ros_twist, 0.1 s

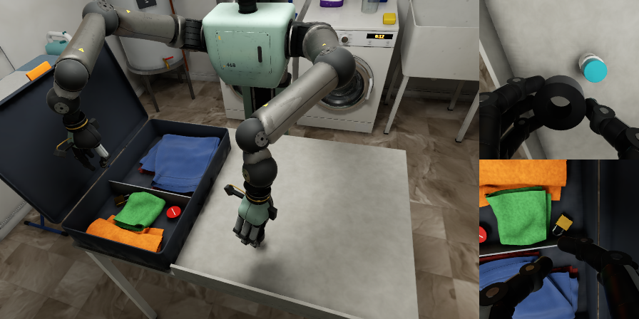R 640 -330 237, 0 -7 -100, -3 -100 7, 52, tips 0 -16 145, 23 8 146, 0 54 146, -23 49 146. L 694 195 144, 8 -9 -99, -94 33 -10, 47, tips 0 33 145, 23 -23 146, 0 -31 146, -23 -21 146. Base. Camera 1099 368 853, -65 -30 -70, -32 94 -10

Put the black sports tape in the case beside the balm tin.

right_twist: {linear: {x: 0.000, y: 0.000, z: 0.000}, angular: {x: 0.00, y: 0.00, z: 0.00}}
right_gripper: {position: 0.052}
right_thumb: {thumb_x: 0.000, thumb_y: 0.000, thumb_z: 0.000}
right_index: {index_x: 0.000, index_y: 0.000, index_z: 0.000}
right_middle: {middle_x: 0.000, middle_y: 0.000, middle_z: 0.000}
right_ring: {ring_x: 0.000, ring_y: 0.000, ring_z: 0.000}
left_twist: {linear: {x: -0.010, y: -0.146, z: 0.031}, angular: {x: 0.00, y: 0.00, z: 0.00}}
left_gripper: {position: 0.032}
left_thumb: {thumb_x: 0.000, thumb_y: 0.000, thumb_z: 0.000}
left_index: {index_x: 0.000, index_y: 0.000, index_z: 0.000}
left_middle: {middle_x: 0.000, middle_y: 0.000, middle_z: 0.000}
left_ring: {ring_x: 0.000, ring_y: 0.000, ring_z: 0.000}
cmd_vel: {linear: {x: 0.000, y: 0.000}, angular: {z: 0.00}}
